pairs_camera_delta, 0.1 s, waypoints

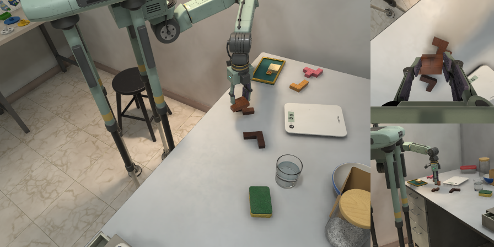R 219 -104 1144, 12 70 71, 91 -36 20, 49. Base. Camera 872, -12 -69 -71

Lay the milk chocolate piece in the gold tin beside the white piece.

position x=+56 y=-63 z=+51 rotation rx=+2.0 ry=+8.5 rz=+8.7 grip=-5 | base forward=+0 left=-1 turn_left=+0.0
